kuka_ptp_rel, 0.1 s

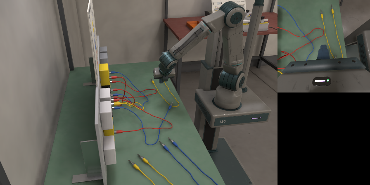R joints 49 11 -37 124 -35 55 117, -21 -380 143, -56 -2 -83, 0 100 -2, 0. Torso joints 415. Base. Camera 1192 -649 821, -85 10 -52, 13 99 -2

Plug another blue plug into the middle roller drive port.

PTP_REL {A1 -0.50, A2 2.67, A3 1.28, A4 -0.55, A5 3.93, A6 1.64, A7 5.01}
